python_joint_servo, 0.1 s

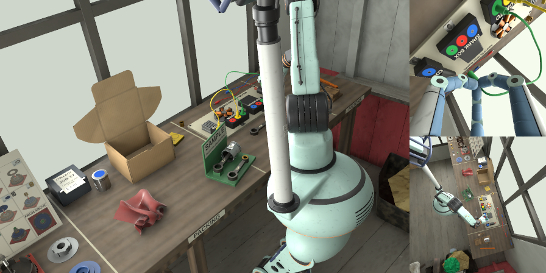R joints 56 36 108 -100 -48 37, 435 -359 148, 70 17 -69, 63 32 71, 2, tips 0 -9 130, 10 3 132, -8 3 133. Torso joints 300. Base. Camera -510 840 947, 62 -53 -58, -70 -70 -11
arm.servo_j([0.972, 0.632, 1.877, -1.741, -0.840, 0.639])
arm.gripper.move(0.002)
arm.move_thumb(0.000, -0.009, 0.130)
arm.move_index(0.010, 0.003, 0.132)
arm.move_middle(-0.008, 0.003, 0.133)
torso.move(0.300)
base.move(0.000, 0.000, 0.000)

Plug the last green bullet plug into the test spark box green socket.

arm.servo_j([0.968, 0.691, 1.866, -1.703, -0.810, 0.678])
arm.gripper.move(0.000)
arm.move_thumb(0.000, -0.008, 0.130)
arm.move_index(0.003, 0.002, 0.129)
arm.move_middle(0.000, 0.000, 0.127)
